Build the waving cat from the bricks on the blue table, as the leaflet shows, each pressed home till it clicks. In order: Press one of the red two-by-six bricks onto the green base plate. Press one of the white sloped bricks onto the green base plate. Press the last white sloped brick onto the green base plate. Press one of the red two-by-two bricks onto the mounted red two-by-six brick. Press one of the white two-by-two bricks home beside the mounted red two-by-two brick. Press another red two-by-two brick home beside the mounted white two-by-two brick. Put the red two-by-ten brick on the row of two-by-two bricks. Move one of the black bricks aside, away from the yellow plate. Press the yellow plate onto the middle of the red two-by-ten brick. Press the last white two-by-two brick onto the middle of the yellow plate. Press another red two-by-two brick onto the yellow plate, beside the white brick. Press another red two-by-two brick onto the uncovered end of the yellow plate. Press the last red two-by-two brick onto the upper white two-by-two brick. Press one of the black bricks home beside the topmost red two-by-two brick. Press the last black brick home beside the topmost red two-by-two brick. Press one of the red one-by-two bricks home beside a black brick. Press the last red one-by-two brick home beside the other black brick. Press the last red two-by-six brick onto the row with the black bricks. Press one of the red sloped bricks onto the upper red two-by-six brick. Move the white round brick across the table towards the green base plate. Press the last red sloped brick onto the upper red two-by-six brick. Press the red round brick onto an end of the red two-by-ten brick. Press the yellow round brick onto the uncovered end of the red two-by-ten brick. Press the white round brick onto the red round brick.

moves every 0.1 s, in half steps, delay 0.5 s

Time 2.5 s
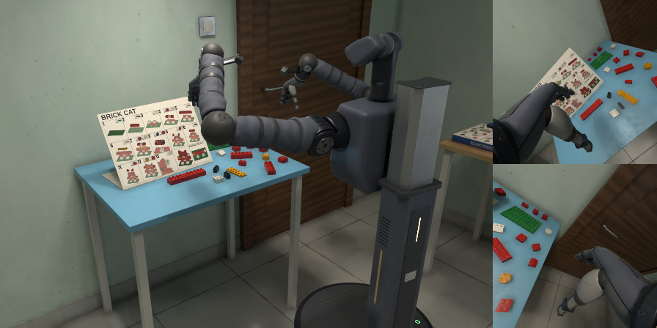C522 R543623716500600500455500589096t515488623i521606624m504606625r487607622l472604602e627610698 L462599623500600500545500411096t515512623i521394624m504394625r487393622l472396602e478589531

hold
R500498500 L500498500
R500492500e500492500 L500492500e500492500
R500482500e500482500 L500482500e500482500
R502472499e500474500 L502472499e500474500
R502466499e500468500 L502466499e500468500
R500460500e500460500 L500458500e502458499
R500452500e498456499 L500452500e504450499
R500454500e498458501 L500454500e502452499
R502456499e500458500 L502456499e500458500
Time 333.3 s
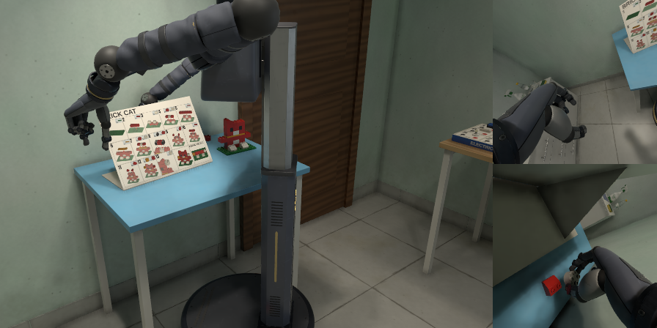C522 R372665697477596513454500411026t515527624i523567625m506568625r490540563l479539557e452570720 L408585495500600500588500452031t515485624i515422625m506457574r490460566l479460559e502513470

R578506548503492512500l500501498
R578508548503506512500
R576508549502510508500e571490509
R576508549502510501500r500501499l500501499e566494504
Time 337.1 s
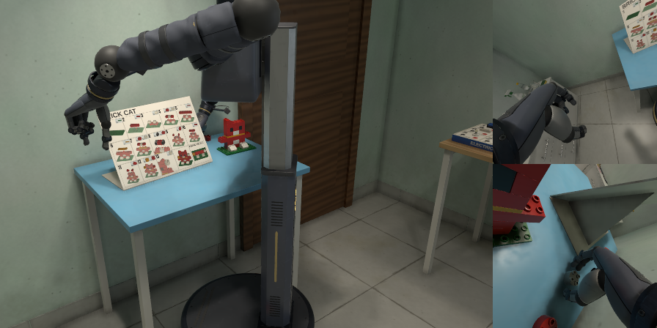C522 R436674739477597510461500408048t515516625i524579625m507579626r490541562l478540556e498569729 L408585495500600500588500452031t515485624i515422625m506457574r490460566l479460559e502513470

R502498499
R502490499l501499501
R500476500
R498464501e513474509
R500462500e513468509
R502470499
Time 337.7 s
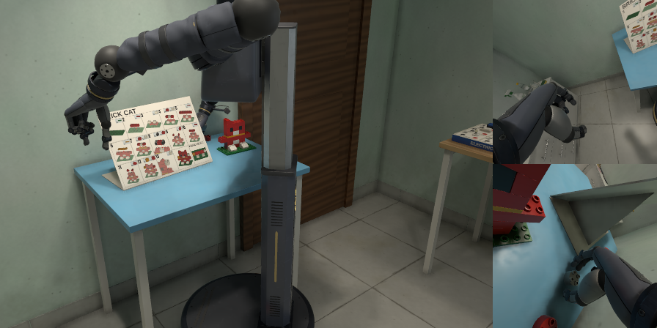C522 R436674739477597510461500408049t515515625i524579625m507579626r490540565l479540559e498569729 L408585495500600500588500452031t515485624i515422625m506457574r490460566l479460559e502513470

R500486500
hold
hold
R500500500t500499500i499501500m499499499
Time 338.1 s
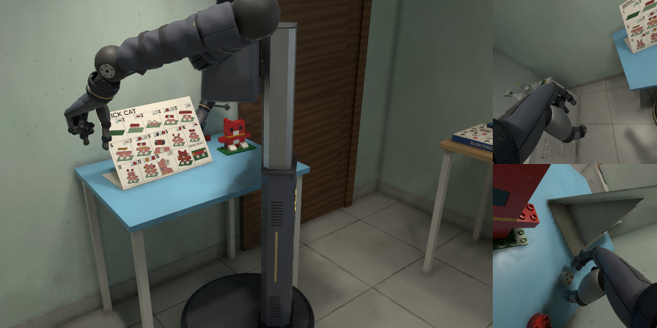C522 R436668739477597510461501408049t515515625i524579625m507579626r490540566l479539560e500565730 L408585495500600500588500452031t515485624i515422625m506457574r490460566l479460559e502513470

Rt500493501i498508502m499490495
Rt500484501i495517501m498474480
Rt500477499i493519499m499468461
Rt500480498i494518497m501477457
Ri496511497
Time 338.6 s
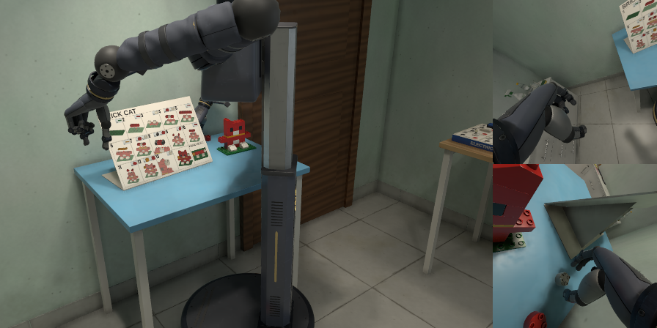C522 R436665739477597510461500408049t515515625i524579625m507579626r490540566l479539560e501561731 L408585495500600500588500452031t515485624i515422625m506457574r490460566l479460559e502513470

hold
Rm500500496
Rm500500498
hold
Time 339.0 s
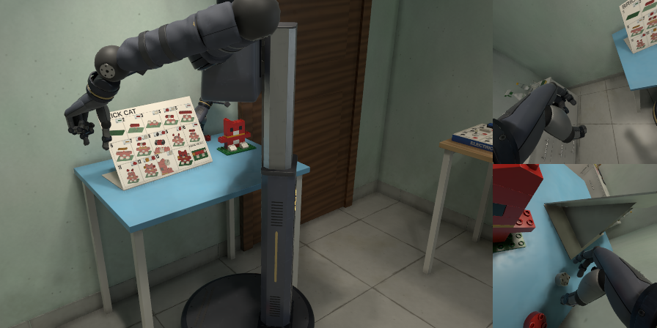C522 R436665739477597510461500408059t515500626i519595627m505553605r490540566l479539560e501561731 L408585495500600500588500452031t515485624i515422625m506457574r490460566l479460559e502513470

hold
hold
hold
hold
hold
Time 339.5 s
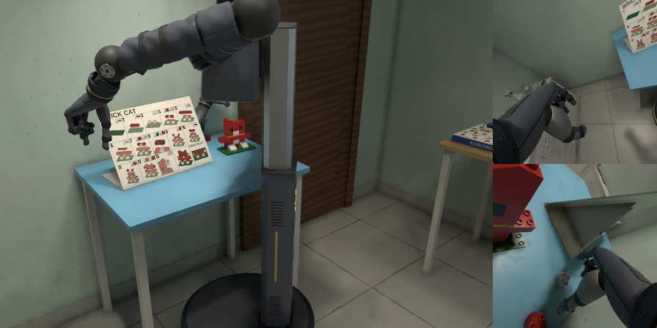C522 R436665739477597510461500408072t515488623i516606624m506544575r490540566l479539560e501561731 L408585495500600500588500452031t515485624i515422625m506457574r490460566l479460559e502513470

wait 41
R476502490502506506500t500509501i499489502
R452504478503512512500t500516501i499482502e506520492
R437506468507518517500i500484501e509528489
R429508464509520518500t500512500i500489500
R426506459511522516500t500513500i500489500
R422502460507524510500t500507500i500496500m500500499
R420502469501524502500i500498500
R418500476494520493500i500498500
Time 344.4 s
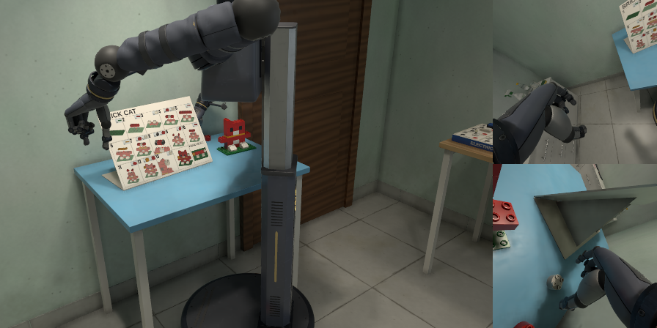C522 R429666736473595513455500411053t515500624i515592626m506544575r490540566l479539560e501563731 L408585495500600500588500452031t515485624i515422625m506457574r490460566l479460559e502513470

R421500473487512485500t500505500i501493500m500500499r500500499l500500499
R426498467484502480500t500499500i500499500m500500501r500500501l500501500e421516493
R433496455482500480500t500505500i500495500m500499500r500500499e424518489
R437496445482504480500t500501500i500501500m500500501r500500501l500500501
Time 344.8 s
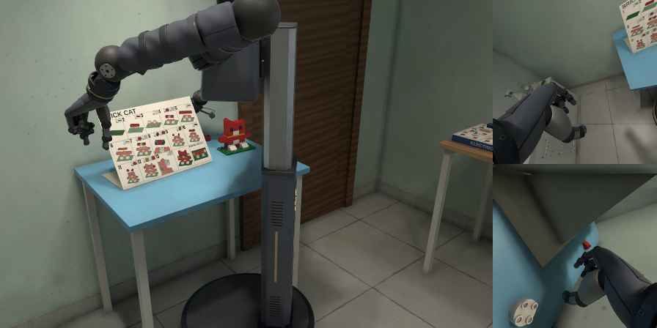C522 R413667728468591524440500420036t515512624i515582626m506544574r490540566l479539560e500569729 L408585495500600500588500452031t515485624i515422625m506457574r490460566l479460559e502513470

R444498441484512482500
R449498446485518484500i500502500
R456498454485520485500
R462500461486522487500
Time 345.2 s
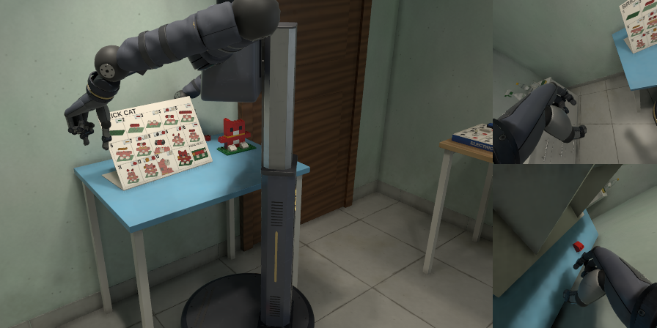C522 R396667721480596517435500424033t515513624i515578626m506544574r490540566l479539559e485573728 L408585495500600500588500452031t515485624i515422625m506457574r490460566l479460559e502513470

R468500468487524491500
R472500475488526493500
R476500480490522493500
R484500486492518494500
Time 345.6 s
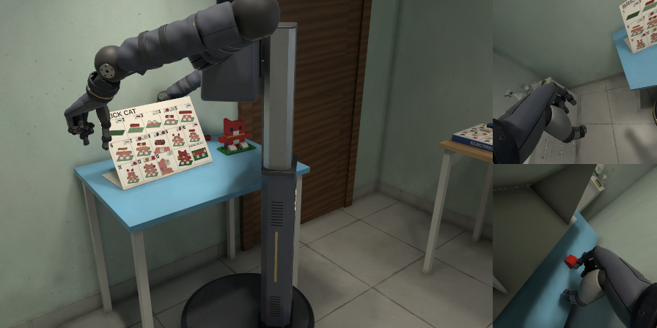C522 R385667709494600506428500430031t515515624i515578626m506544574r490540566l479539560e471577724 L408585495500600500588500452031t515485624i515422625m506457574r490460566l479460559e502513470

R489500491495512497500
R495500495498508499500
R498500499
hold
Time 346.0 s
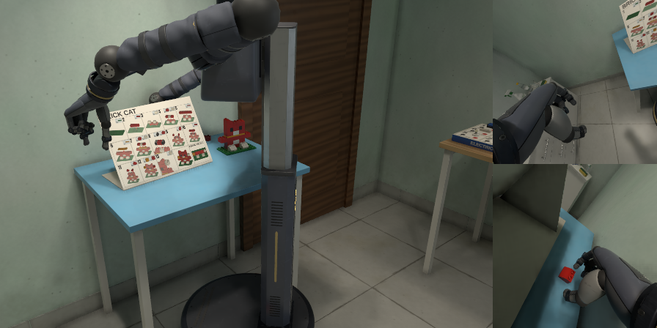C522 R378667702502600497417500444031t515515624i515579626m506544574r490540566l479539560e464579721 L408585495500600500588500452031t515485624i515422625m506457574r490460566l479460559e502513470

R500500500
hold
Re497492503
R500500500e489486505
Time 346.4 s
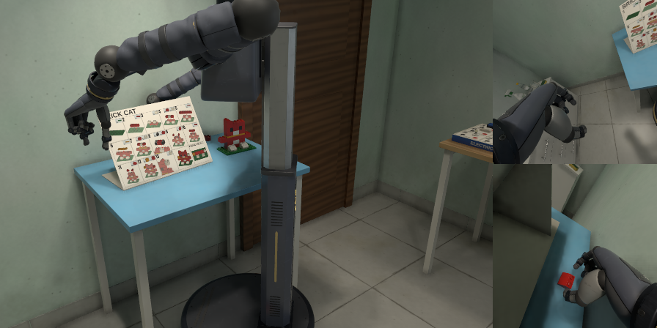C522 R376667700504600493413500452031t515515624i515579626m506544574r490540566l479539560e462580720 L408585495500600500588500452031t515485624i515422625m506457574r490460566l479460559e502513470

Re485480506
Re484474509
Re483476507
Re481480506
R500500500e483478505
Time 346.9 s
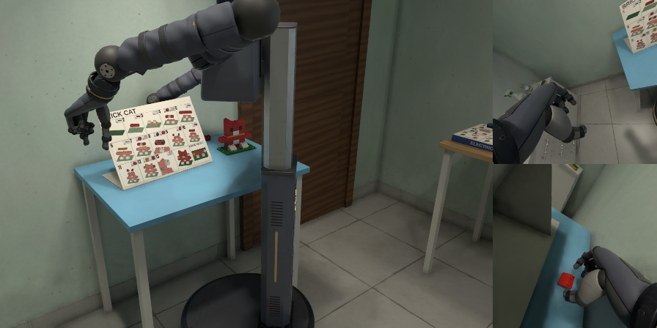C522 R376667700504600493413500452031t515515624i515579626m506544574r490540566l479539560e462579720 L408585495500600500588500452031t515485624i515422625m506457574r490460566l479460559e502513470

Re485482504
hold
hold
R500510500498500501500t500502500i500498500
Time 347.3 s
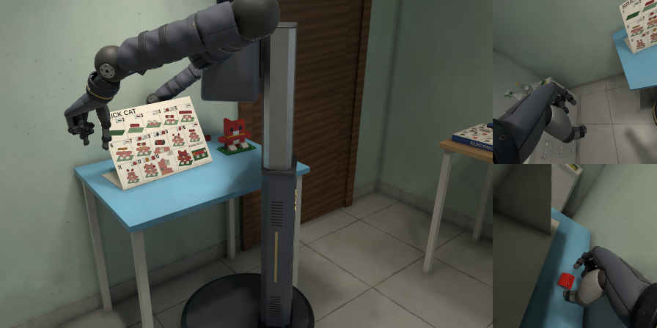C522 R376667700504600493413500451031t515515624i515579626m506544574r490540566l479539560e458574721 L408585495500600500588500452031t515485624i515422625m506457574r490460566l479460559e502513470

R502520499t500505500i500495500
R502526499i500495500
R500524500500502500500t500505500i500494500
R499518498t500504500i500494500
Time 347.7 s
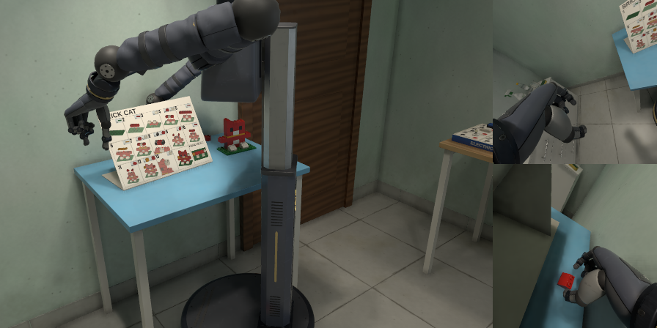C522 R376667700504600493413500451031t515515624i515579626m506544574r490540566l479539560e456571722 L408585495500600500588500452031t515485624i515422625m506457574r490460566l479460559e502513470

R500512500t500504500i500494500
Rt500504500i500494500
Rt500504500i500494500
Rt500501500i500496500
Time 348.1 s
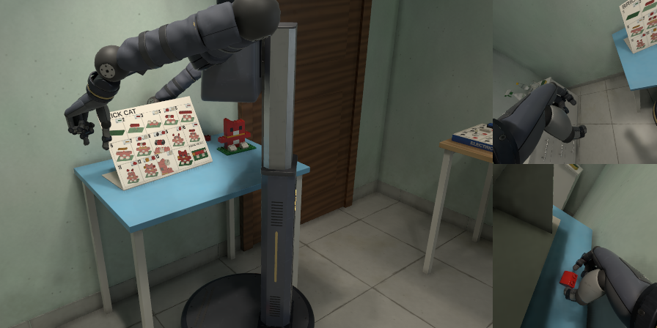C522 R376671700504600492412500452025t515519624i515574626m506544574r490540566l479539560e456574721 L408585495500600500588500452031t515485624i515422625m506457574r490460566l479460559e502513470

R501496502500498500500t500504499i500495498m500500499r500500499l500500499
R505482505502496499500t500509498i501491497m500500497r500500497l500500497
R512466511505492503500t501513497i502489497l501500497
R526474524508484506500m500500497r500500497e526474524
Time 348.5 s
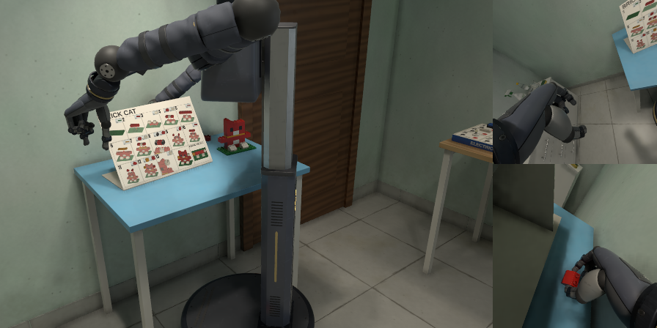C522 R376674700504600492412500452018t515523625i515568626m506544574r490540566l479539560e455576719 L408585495500600500588500452031t515485624i515422625m506457574r490460566l479460559e502513470

R541492534510476507500i501489497m500500497r500500497l501501497e533486520
R549502540513474509500m500500497r500500497
R555502547513474509500m500500497r500500497
R564500550511476509500m500500497r500500497l500500498
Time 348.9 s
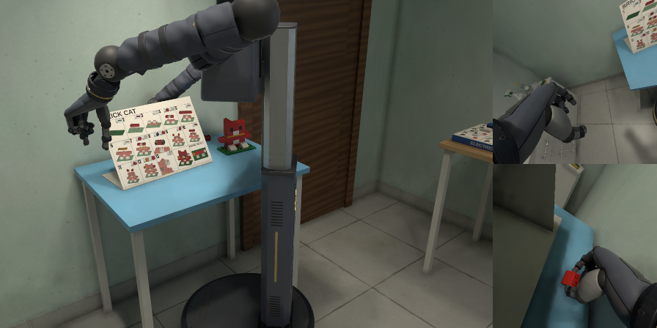C522 R377671700504600494413500450016t515524624i515566625m506544573r490540565l479539558e456575720 L408585495500600500588500452031t515485624i515422625m506457574r490460566l479460559e502513470

R570498555510478512500
R572494554509484510500m500500497r500501497l500500498
R574490554506492507500
R573486550502502501500m500500497l500501498
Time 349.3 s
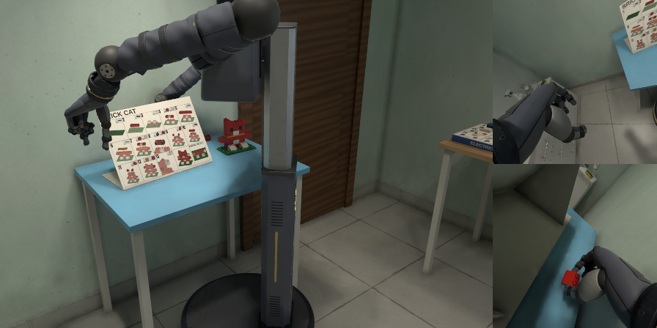C522 R385669708498600503423500436016t515524624i515566625m506544569r490540561l479540555e463571725 L408585495500600500588500452031t515485624i515422625m506457574r490460566l479460559e502513470

R572482548499510498500
R568480543495518495500m500501498r499501499
R562478536491524492500
R552480529489526491500
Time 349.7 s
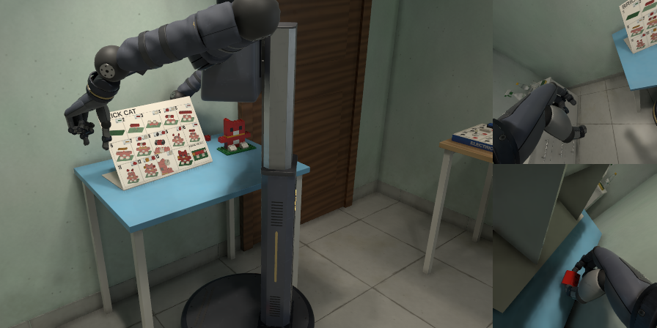C522 R400668720490599509433500426016t515524624i515566625m506544566r490540558l479540553e476568729 L408585495500600500588500452031t515485624i515422625m506457574r490460566l479460559e502513470

R543482525487526489500r500502499l500501500
R537482521485526490500
R532482518485526492500
R529484515485526492500
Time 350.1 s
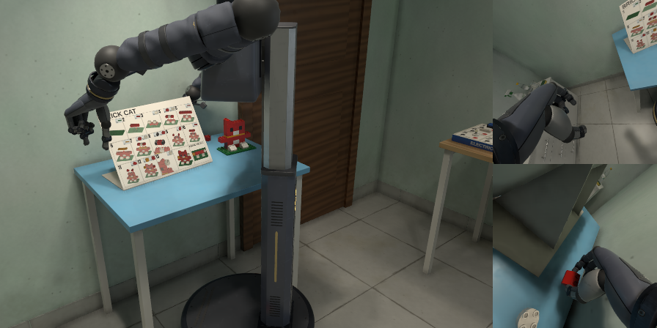C522 R416664730492599508426500433016t515524624i515566625m506544563r490541557l478541551e488560733 L408585495500600500588500452031t515485624i515422625m506457574r490460566l479460559e502513470

R527484513485526492500
R524486512488522493500
R520488511488520495500
R517490508488518495500
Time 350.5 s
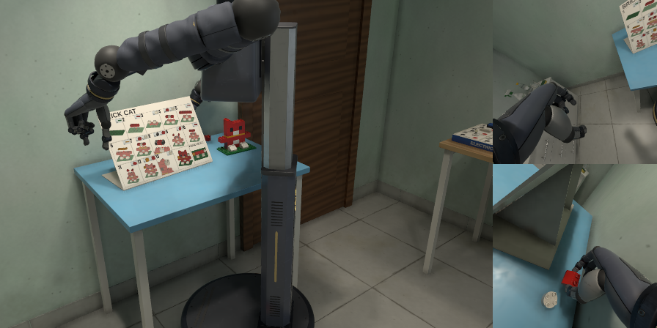C522 R425660735500600499414499449016t515524624i515566625m506545563r490543556l478542551e493553735 L408585495500600500588500452031t515485624i515422625m506457574r490460566l479460559e502513470

R517488508488518495500
R517488508489518497500
R519488507489520497500
R519486509489522497500
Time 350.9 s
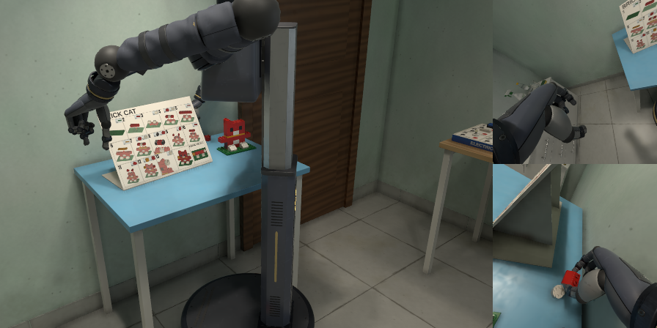C522 R431656737504599488406500465016t515524624i515566625m506545563r490543556l478542551e495548735 L408585495500600500588500452031t515485624i515422625m506457574r490460566l479460559e502513470

R522484510487524498500
R524482510485526500500e547504489
R524480510485526500500e554510485
R526478511487528499500e564516477
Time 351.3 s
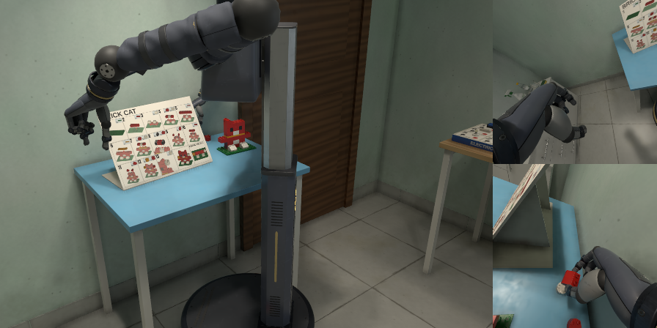C522 R434654739505598479402500479016t515524624i515566625m506545563r490543556l478542551e499547735 L408585495500600500588500452031t515485624i515422625m506457574r490460566l479460559e502513470

R526476509488528501500e571524471
R529476506488528501500e578530461
R531476506490530501500e577534455
R532476503492530502500e575532449
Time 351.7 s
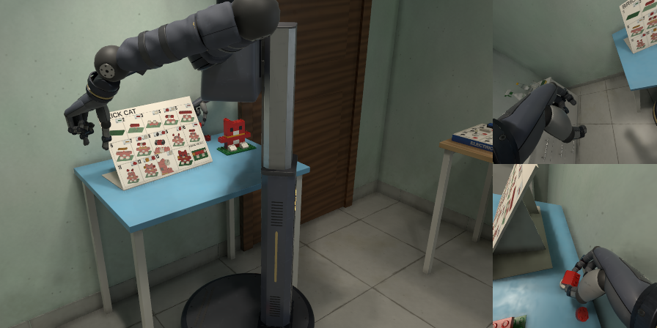C522 R439650740501595468400500497016t515524624i515566625m506545563r490543556l478542551e507547733 L408585495500600500588500452031t515485624i515422625m506457574r490460566l479460559e502513470

R536476502494530502500e571534444
R539476499496530501500e574534433
R543474496500532500500t500512497e571532428
R546474493502532499500e565530423
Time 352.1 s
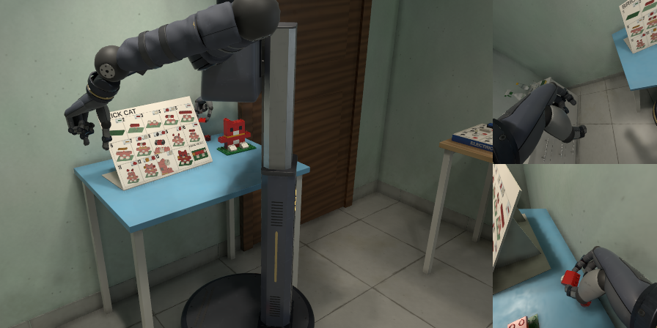C522 R445645742493592461402500519016t515524624i515566625m506545563r490543556l478542551e522552727 L408585495500600500588500452031t515485624i515422625m506457574r490460566l479460559e502513470

R550476492505530496500e560528418
R553478489507528494500e552528414
R554478487509528493500e547524412
R556482484512528490500e541520411
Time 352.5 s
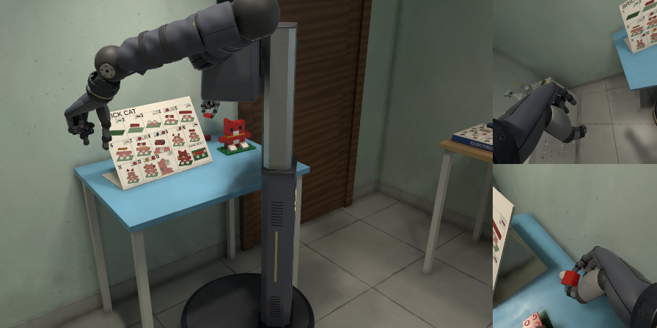C522 R453639742482590460409500541016t515524624i515566625m506545563r490543556l478542551e538559715 L408585495500600500588500452031t515485624i515422625m506457574r490460566l479460559e502513470

R557486482513526488500e533520412
R559490481513524486500e524528408
R562494482514522484500e510538405
R560502483514520484500e497548403
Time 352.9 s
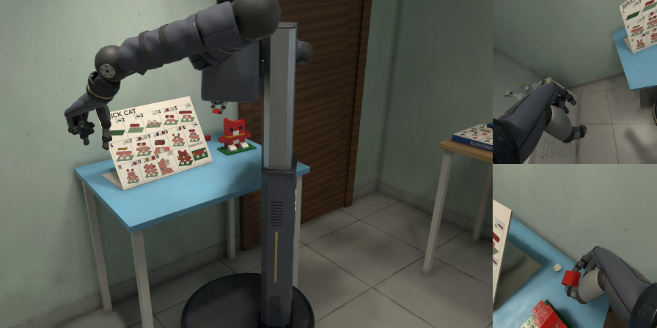C522 R463634741477592469420500560016t515525624i515566625m506545563r490543556l478542551e552565697 L408585495500600500588500452031t515485624i515422625m506457574r490460566l479460559e502513470

R556510486513518482500e489548410
R547522489512514482500e488534435
R534528494509510487500
R516520498504504493500
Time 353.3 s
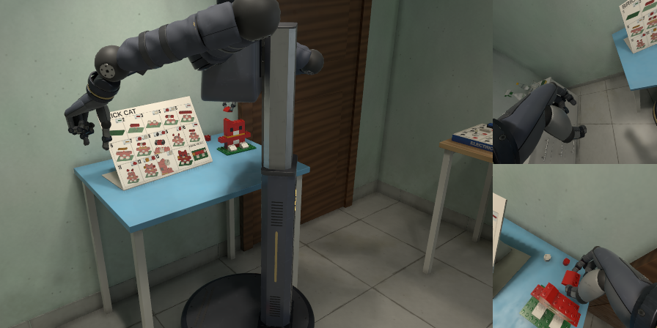C522 R477631737481597483434500575016t515525624i515566625m506545563r490543556l478542551e559570677 L408585495500600500588500452031t515485624i515422625m506457574r490460566l479460559e502513470

hold
R500502500
hold
Rt501515497i502486496
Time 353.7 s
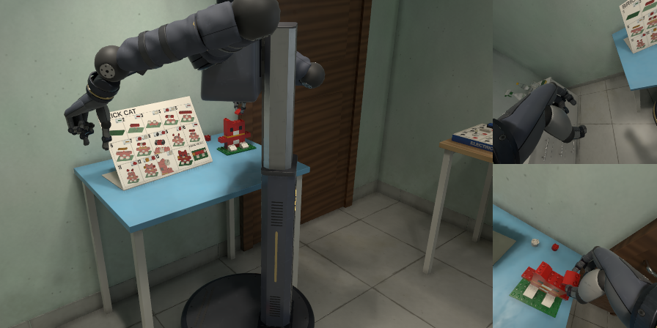C522 R488634735492599494444500583016t515525624i515566625m506545563r490543556l478542551e558579658 L408585495500600500588500452031t515485624i515422625m506457574r490460566l479460559e502512470

R494500500500504500500t502522494i504479493m500500501
R491502498500508500500t502523493i504478492
R493506498t502523493i504477492
R498510499m500500499
R500514500
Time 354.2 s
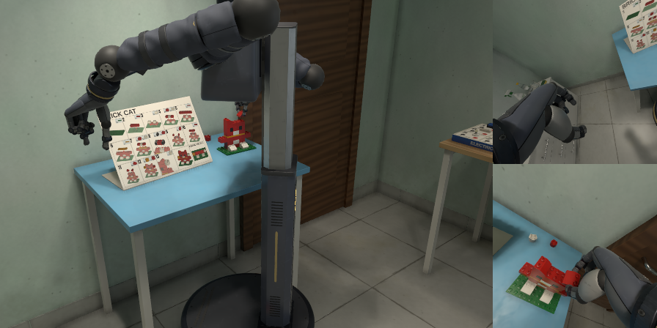C522 R489636735494600495445501583016t515525624i515566625m506545563r490543556l478542551e557580656 L408585495500600500588500452031t515485624i515422625m506457574r490460566l479460559e502513470

R501514502
R501512502
R498510501
R498508499
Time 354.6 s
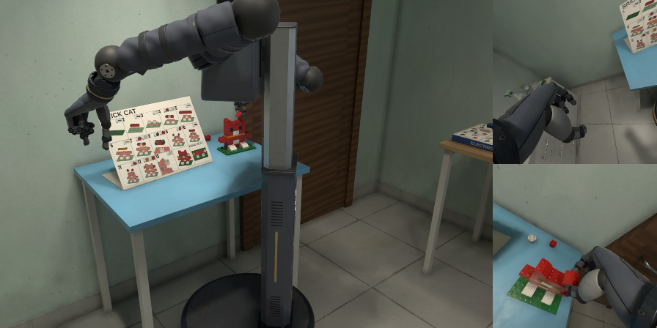C522 R488637734493600495448501585015t515525624i516566625m506545563r490543556l478542551e556583655 L408585495500600500588500452031t515485624i515422625m506457574r490460566l479460559e502513470

R500508500
hold
hold
hold
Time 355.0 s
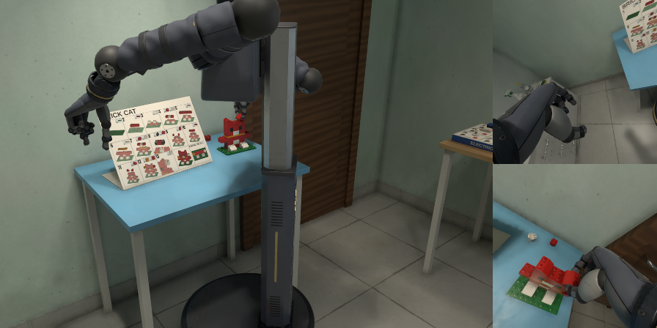C522 R488640734494600495448501585015t514525624i516566625m506545562r490543556l478542551e555584655 L408585495500600500588500452031t515485624i515422625m506457574r490460566l479460559e502513470

R502502501500504500500
R503504503500506500500t503523493
R504504501
hold
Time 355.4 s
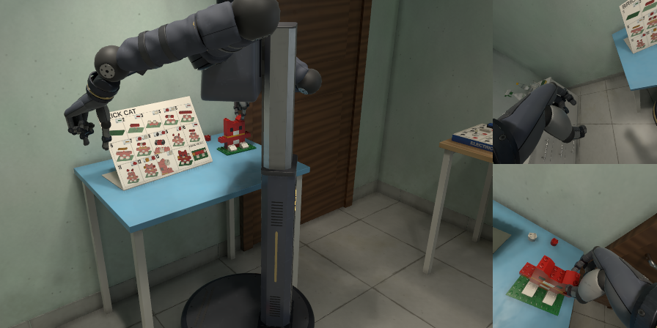C522 R488641734493600495448500585015t514525624i516566625m506545562r490543556l478542551e554584655 L408585495500600500588500452031t515485624i515422625m506457574r490460566l479460559e502513470

R502504499
R500504500
R500510500
R500514500
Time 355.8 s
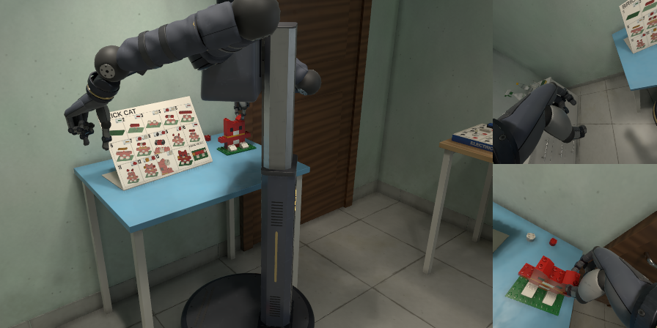C522 R488641735493600496450500586015t515525624i516566625m506545562r490543556l478542551e554585654 L408585495500600500588500452031t515485624i515422625m506457574r490460566l479460559e502513470

R499520498
R500524500t504523493
R500522500
R500520500t503522493
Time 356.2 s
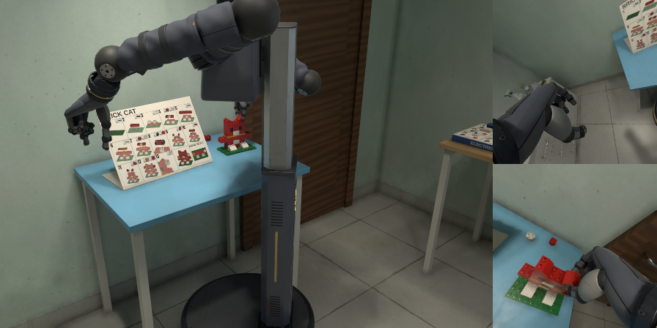C522 R488641735493600496450500586015t515525624i516566625m506545562r490543556l478542551e554585654 L408585495500600500588500452031t515485624i515422625m506457574r490460566l479460559e502513470

R500514500
R500510500
R500510500
hold
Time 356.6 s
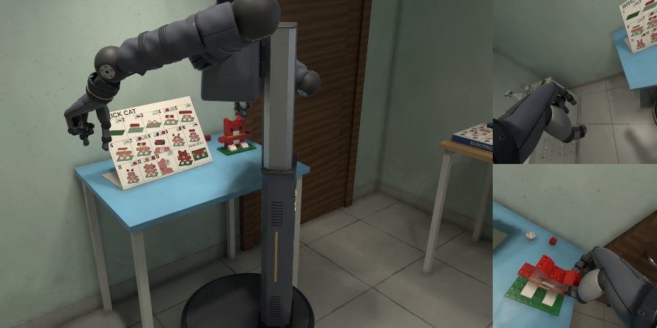C522 R488642734493600497450499586015t515525624i516566625m506545562r490543556l478542551e553586654 L408586495500600500588500452031t515485624i515422625m506457574r490460566l479460559e502512470

hold
Rt503526492i503474490
R500512500t503527492
R502518499
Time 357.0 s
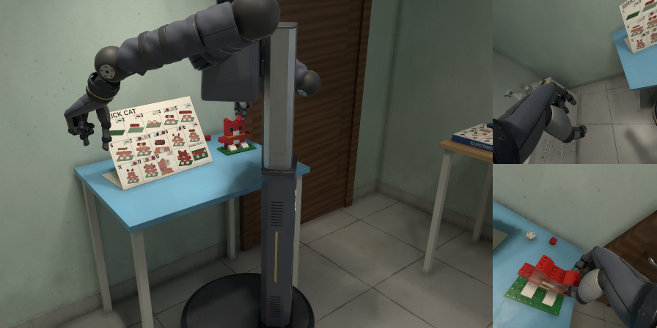C522 R488642735493600496450500586015t515525624i516565625m506545562r490543556l478542551e553586654 L408586495500600500588500452031t515485624i515422625m506457574r490460566l479460559e502513470

R502524499i505474490
R502528499
R502532499
R499532498
hold
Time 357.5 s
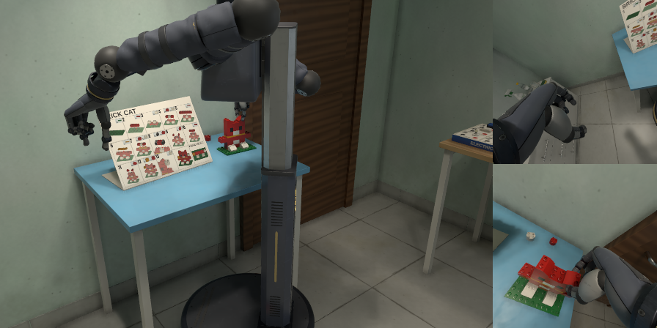C522 R488642734493600496450500586015t514525624i515565625m506545562r490543556l478542551e553586654 L408586495500600500588500452031t515485624i515422625m506457574r490460566l479460559e502513470

R499520498
R499516498
R499514498
R499512498
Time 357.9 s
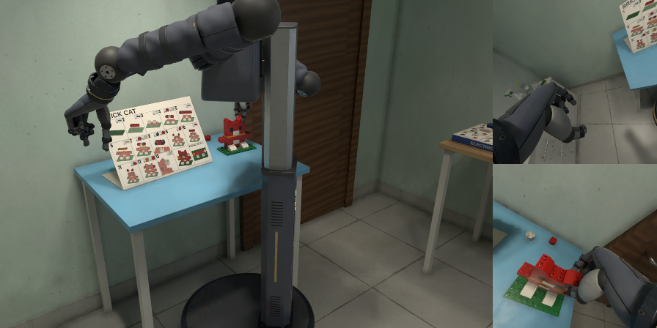C522 R488643735493600497450499586015t515525624i519565625m506545562r490543556l478542551e553586654 L408586495500600500588500452031t515485624i515422625m506457574r490460566l479460559e502512470

hold
hold
Rt503528491i501473490
R499514496
R499522496i501473489
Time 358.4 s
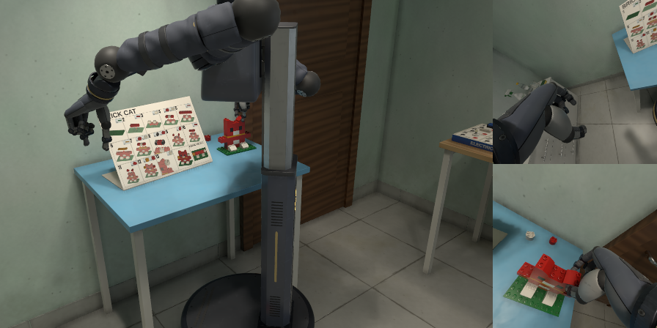C522 R488643735493600496450500587015t515525624i519565625m506545562r490543556l478542551e553586654 L408586495500600500588500452031t515485624i515422625m506457574r490460566l479460559e502513470

R499530498
R499536498
R499542496
R499542498
R500526500
R501518498
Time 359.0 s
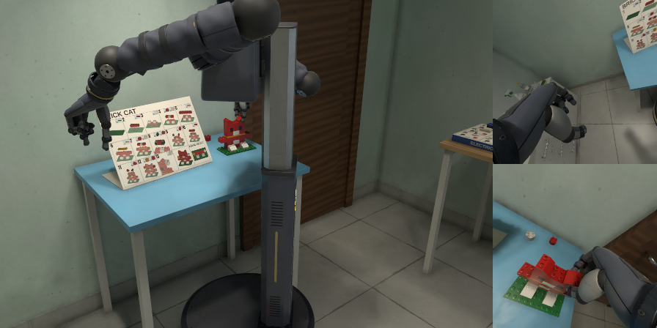C522 R488643735493600497450499587015t514525624i518565625m506545562r490543556l478542551e553586653 L408585495500600500588500452031t515485624i515422625m506457574r490460566l479460559e502513470

R502514499
R502512499
R502510499
hold
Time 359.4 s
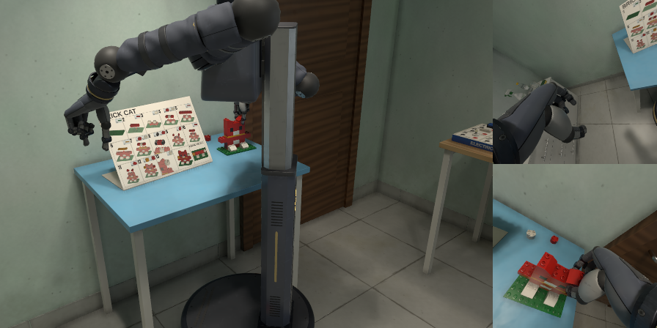C522 R488646735493600497450499586015t514524624i518564625m506545562r490543556l478542551e552587653 L408586495500600500588500452031t515485624i515422625m506457574r490460566l479460559e502513470

hold
R501506498t502515497i500486496
R501502498t500499500i500499500
R502502499t500498500i500501500
